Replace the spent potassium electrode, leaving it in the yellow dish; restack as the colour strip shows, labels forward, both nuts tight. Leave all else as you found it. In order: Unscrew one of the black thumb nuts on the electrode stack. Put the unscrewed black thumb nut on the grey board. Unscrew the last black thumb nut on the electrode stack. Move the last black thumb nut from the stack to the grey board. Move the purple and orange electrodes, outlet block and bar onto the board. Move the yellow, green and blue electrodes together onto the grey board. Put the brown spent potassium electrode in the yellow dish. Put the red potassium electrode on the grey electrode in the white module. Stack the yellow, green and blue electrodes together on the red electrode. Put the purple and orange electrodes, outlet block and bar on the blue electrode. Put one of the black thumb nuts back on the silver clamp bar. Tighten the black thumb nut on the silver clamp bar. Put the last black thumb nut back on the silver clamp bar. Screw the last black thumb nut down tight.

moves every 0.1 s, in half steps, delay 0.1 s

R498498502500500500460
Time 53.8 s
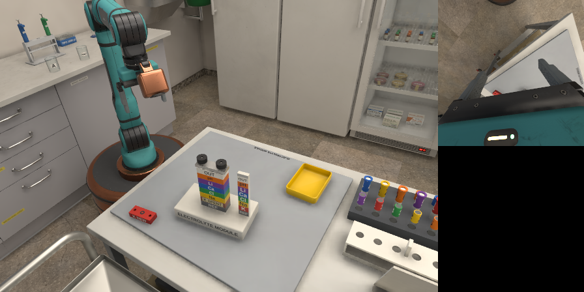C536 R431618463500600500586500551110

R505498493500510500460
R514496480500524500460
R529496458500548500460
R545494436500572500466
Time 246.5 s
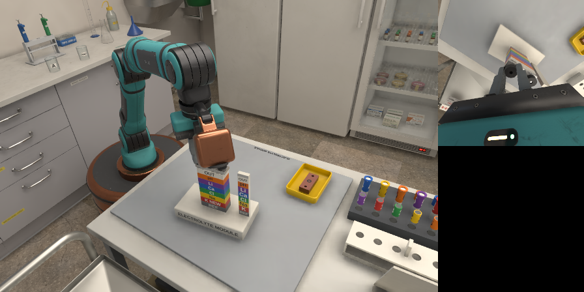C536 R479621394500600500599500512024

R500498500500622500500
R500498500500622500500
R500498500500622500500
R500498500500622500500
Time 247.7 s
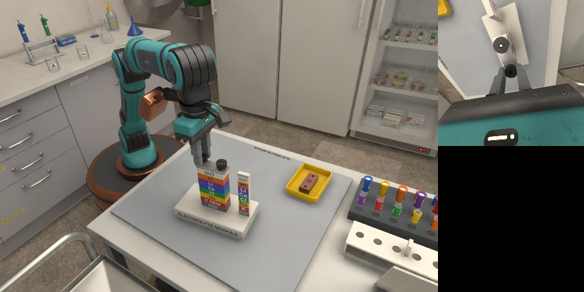C536 R479621394500600500438500422024

hold
hold
hold
R498496500500482500510
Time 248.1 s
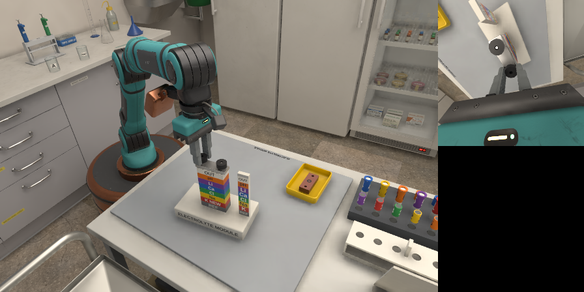C536 R479621394500600500435500424024

R498496502500460500500
R498496502500426500500
R498496502500400500500
R498496502500386500500
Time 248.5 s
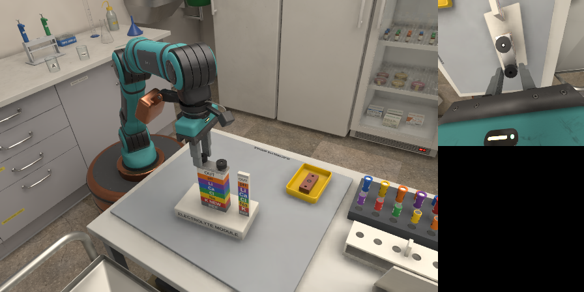C536 R479621394500600500463500407034

R498498502500382500500
R498498502500382500500
R498498502498382500500
R498498502498382498500
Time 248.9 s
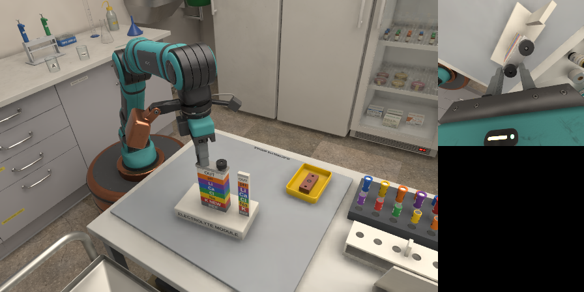C536 R479621394500600501540501408034

R499496504500382498500
R498496502500382500500
R500498502500382500500
R500498502500382500500
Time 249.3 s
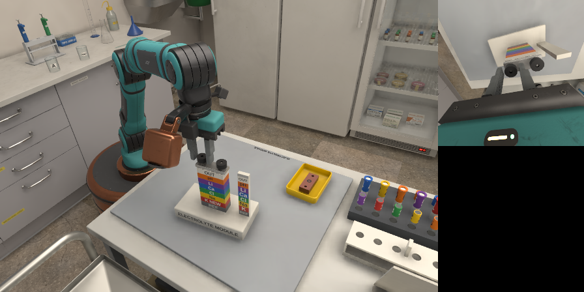C536 R479621394500600500596501473034

R498496502500384498500
R498496502500384498500
R498496502500382498500
R498498502500382500500
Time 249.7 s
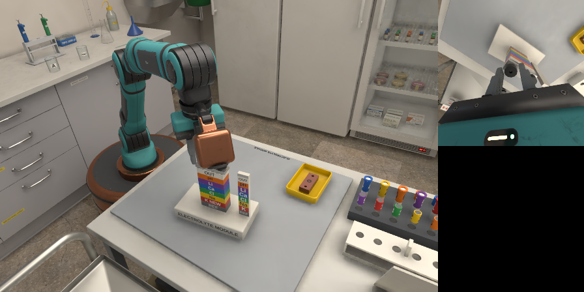C536 R479620394500600500592500540034

R498498502500382500500
R498498502500382500500
R498496502500382498500
R498496500500382498500
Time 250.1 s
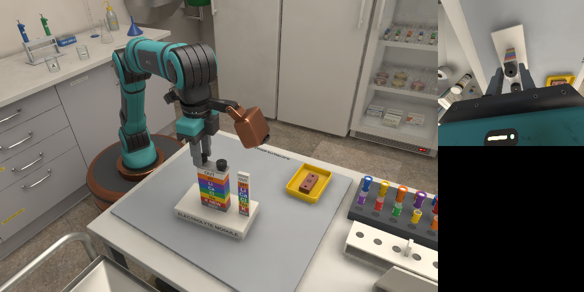C536 R479620394500600500526500596034

R498498500502384500500
R500498500502384500500
R500498502500382500500
R498496502500382500500
